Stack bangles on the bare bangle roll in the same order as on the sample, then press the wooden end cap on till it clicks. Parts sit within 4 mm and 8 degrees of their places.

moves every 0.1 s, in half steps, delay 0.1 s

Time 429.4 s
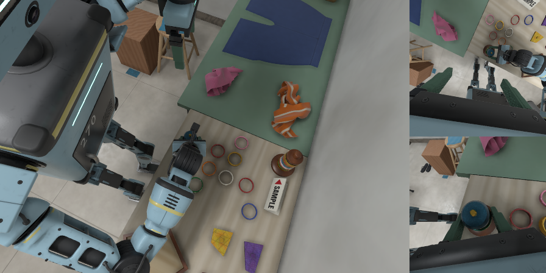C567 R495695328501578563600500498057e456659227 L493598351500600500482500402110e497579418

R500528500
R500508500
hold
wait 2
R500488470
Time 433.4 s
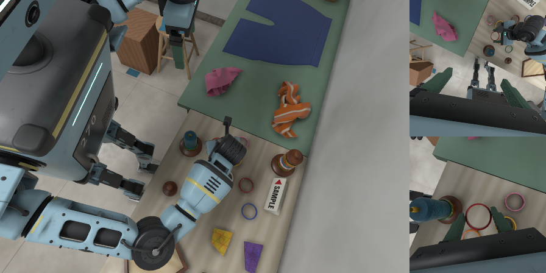C567 R520686323496590543599500510057e474642239 L493598351500600500482500402110e497579418

R471448506501534501500
R471458506500536500500
R466468507499536501500
R462474509500536503500
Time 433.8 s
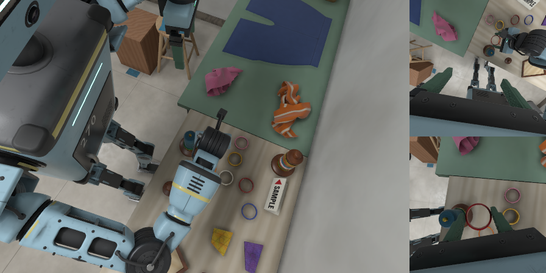C567 R513676324507590543599500484057e473641234 L493598351500600500482500402110e497579418

R457482509501536501500
R450490511500536500500
R445498510499534501500
R448502509499528501500
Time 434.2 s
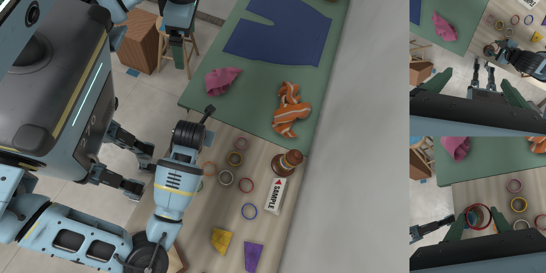C567 R503674326518590540591500458057e471643233 L493598351500600500482500402110e497579418

R464504507500520500500
R478504504501512501500
R487502502
R496500502500502500500
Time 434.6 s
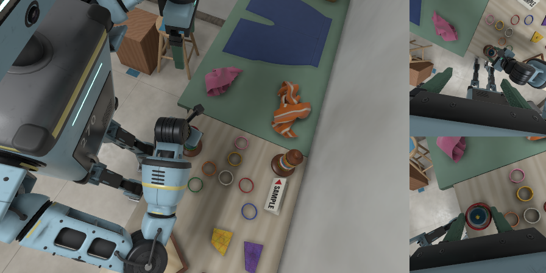C567 R497675327522590538586501449057e470646234 L493598351500600500482500402110e497579418

R499500501
hold
hold
hold
R497514500
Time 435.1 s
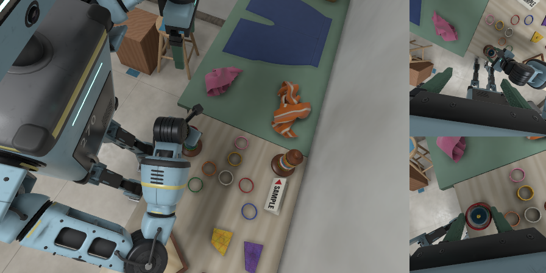C567 R497675328522590538586500448057e470646234 L493598351500600500482500402110e497579418

R497528500
R497530500
R499528499
R500532500
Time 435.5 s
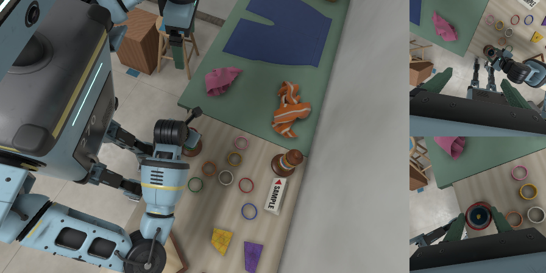C567 R496680328522590538586500448057e468649233 L493598351500600500482500402110e497579418

R500540500
R500548500
R500554500
R500554500
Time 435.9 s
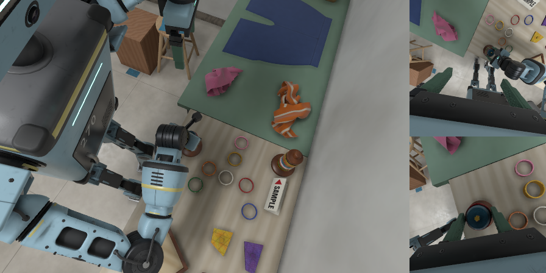C567 R496689328522590538586500448057e465653233 L493598351500600500482500402110e497579418

R500544500500500500517
R500526500
hold
hold
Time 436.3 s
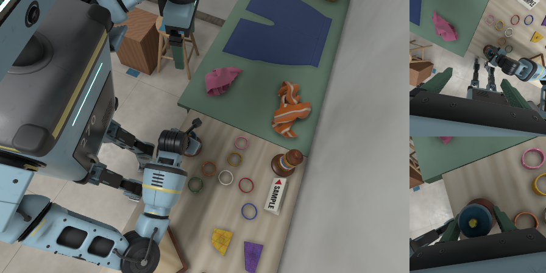C567 R496697328522590538586500448074e463656233 L493598351500600500482500402110e497579418

hold
hold
R485494475
R468488446
R460484423500502500500
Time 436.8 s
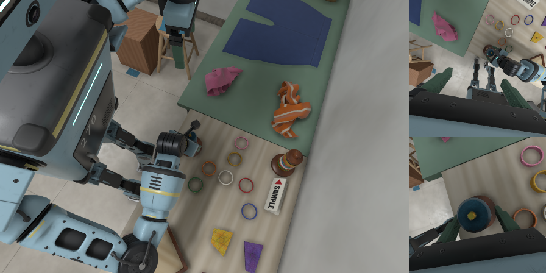C567 R493696322522590538586500448074e460655227 L494599351500600500482500402110e497579418

R467482415500506500500e460480420
R502486426500518500500e470478440
R546492444500530500500
R573498461499534501500
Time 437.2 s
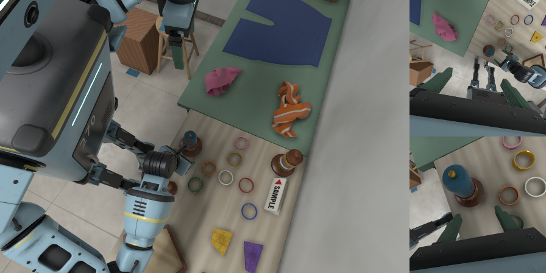C567 R493693306528590535578500437074e454651215 L493598351500600500482500402110e497579418

R581502471499536501500
R582500475500536500500
R582500472500536500500
R581502474499534499500
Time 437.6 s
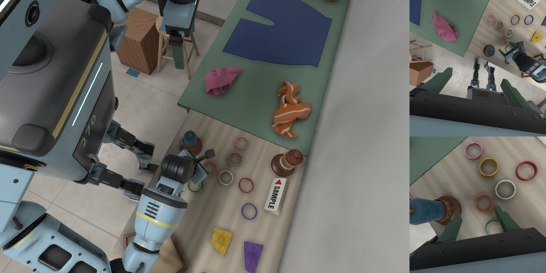C567 R511693300535590526558501419074e456651218 L493598351500600500482500402110e497579418

R582508475499534499500
R578522477500530500500
R571534478500524500500
R550534484499514499500
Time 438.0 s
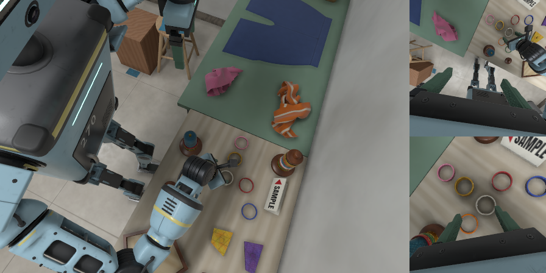C567 R528697294539590517539501408074e460652223 L493598351500600500482500402110e497579418

R528526490
R511518497
R506510500501500499500
hold
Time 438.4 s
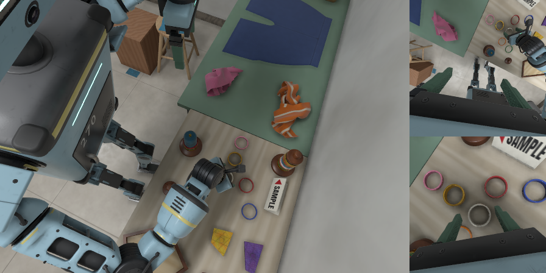C567 R532701293541590516537500407074e460653225 L493598351500600500482500402110e497579418

hold
hold
R497514500
R497526500
R499528501e499504501
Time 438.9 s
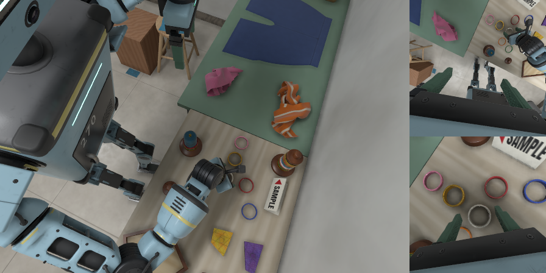C567 R532704293541590516537500407074e459654225 L493598351500600500482500402110e497579418

R500522500
R500512500
hold
R500500500
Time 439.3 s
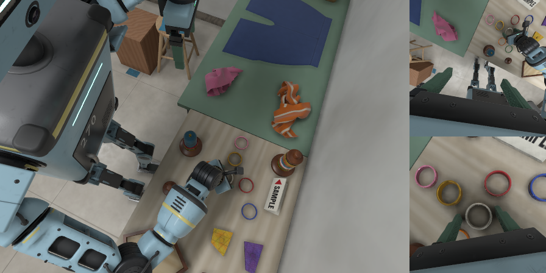C567 R532707293541590516537500407074e459655225 L493598351500600500482500402110e498579418

R500500500500500500475
hold
hold
hold
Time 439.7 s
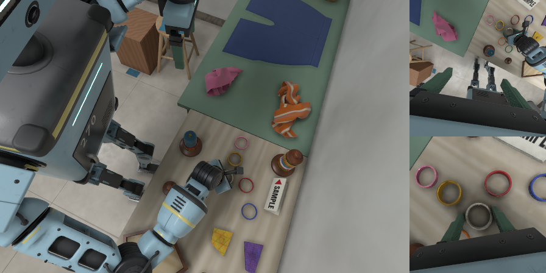C567 R532707293541590516537500407058e459655225 L493598351500600500482500402110e497579418

hold
hold
R500470500
R497438503
R484422515500492500500
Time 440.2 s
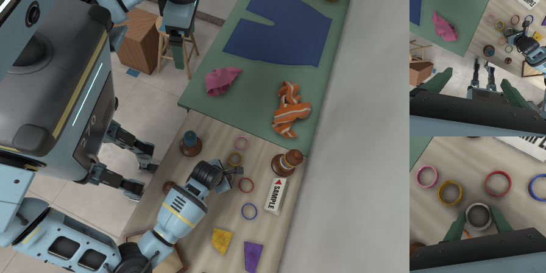C567 R532701294541590516537500407058e461652224 L493598351500600500482500402110e497579418

R466422531499482501500
R450428546499474501500
R439436558500470500500
R432442562500468500500
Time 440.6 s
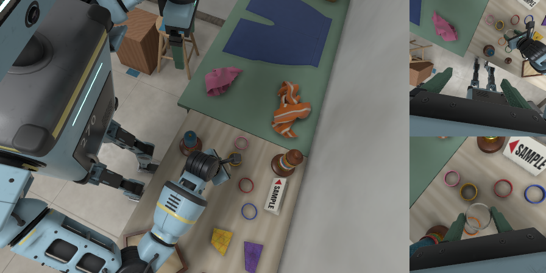C567 R523686301538590522550500413058e464648224 L493598351500600500482500402110e498579418

R432446565499466501500
R429454568500468503500
R428464567501470501500
R432482562500476500500
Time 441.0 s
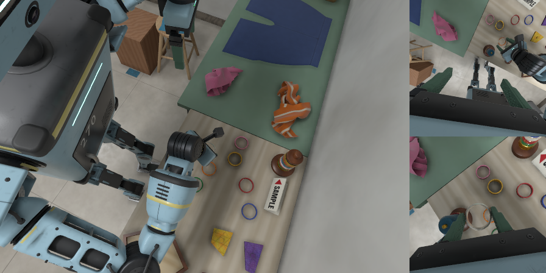C567 R508675316531590530569500428058e468645229 L493598351500600500482500402110e497579418

R442494555500482500500
R461500537500488500500
R478502521
R491502510501498501500
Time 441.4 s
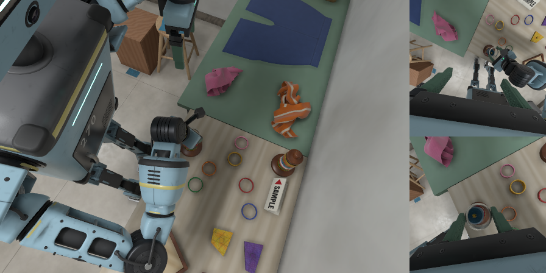C567 R497674326528590534578500437058e470647235 L493598351500600500482500402110e497579418

R495502506501498501500
hold
hold
hold
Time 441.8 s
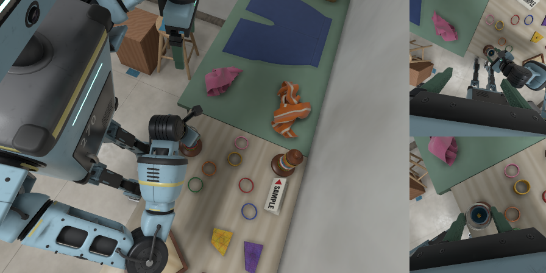C567 R496674327527590534578500438058e470647235 L493598351500600500482500402110e497579418

R500516500
R500530500
R500534500
R501532499
